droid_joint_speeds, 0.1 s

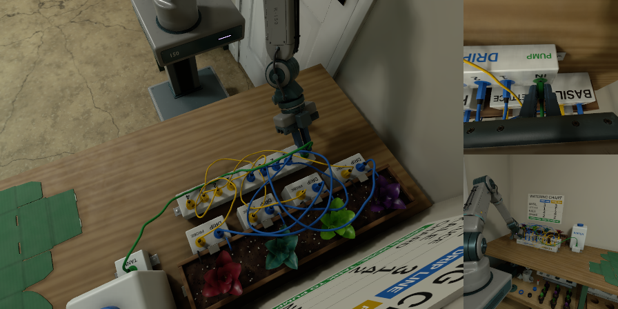R joints -34 45 -25 107 -16 -15 35, 697 139 69, 72 6 -69, -8 100 0, 11. Torso joints 459. Camera 891 -186 714, -37 18 -91, 43 90 0

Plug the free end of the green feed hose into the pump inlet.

[-0.01, 0.05, -0.01, 0.01, 0.03, -0.05, 0.00, 1.00, 0.000]
